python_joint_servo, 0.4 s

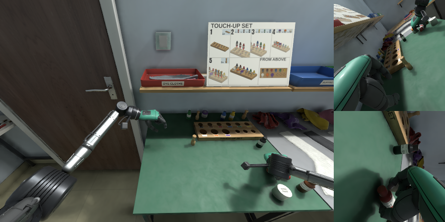R joints 40 83 -67 112 17 -73 64, 407 -505 761, -21 -54 -82, 93 -36 0, 25, tips 15 19 124, 15 74 125, 7 44 74, -10 40 66, -21 39 60. L joints 52 20 -32 69 92 -72 -67, 582 35 868, 5 -43 -90, -11 89 -43, 21, tips 15 -22 124, 15 -71 125, 6 -44 75, -10 -40 66, -22 -39 59. Torso joints 230. Base. Head 0 28. Camera 154 0 1296, 81 0 -59, 0 -100 0
right.servo_j([0.705, 1.440, -1.173, 1.955, 0.293, -1.271, 1.119])
right.gripper.move(0.025)
right.move_thumb(0.015, 0.019, 0.124)
right.move_index(0.015, 0.074, 0.125)
right.move_middle(0.007, 0.044, 0.074)
right.move_ring(-0.010, 0.040, 0.066)
right.move_little(-0.021, 0.039, 0.060)
left.servo_j([0.903, 0.355, -0.550, 1.204, 1.610, -1.255, -1.171])
left.gripper.move(0.021)
left.move_thumb(0.015, -0.022, 0.124)
left.move_index(0.015, -0.071, 0.125)
left.move_middle(0.006, -0.044, 0.075)
left.move_ring(-0.010, -0.040, 0.066)
left.move_little(-0.022, -0.039, 0.059)
torso.move(0.230)
base.move(0.000, 0.000, 0.000)
head.move(0.002, 0.490)

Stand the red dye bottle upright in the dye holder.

right.gripper.move(0.000)
right.move_thumb(0.016, 0.033, 0.123)
right.move_index(0.016, 0.060, 0.123)
right.move_middle(0.007, 0.044, 0.072)
right.move_ring(-0.010, 0.040, 0.064)
right.move_little(-0.021, 0.039, 0.058)
left.move_thumb(0.015, -0.023, 0.124)
